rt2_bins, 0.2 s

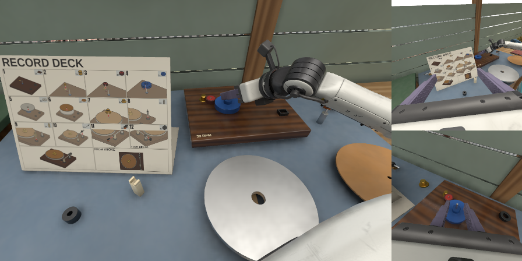R 554 -370 108, 81 2 -59, 3 -100 1, 44. L 328 280 348, 65 -67 -35, -71 -70 3, 128. Base. Head -26 44. Camera 144 -37 432, 65 -32 -69, -44 -90 0

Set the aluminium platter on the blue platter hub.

0 110 134 134 122 144 140 87 128 128 128 128 128 128 0 128 128 128 128 128
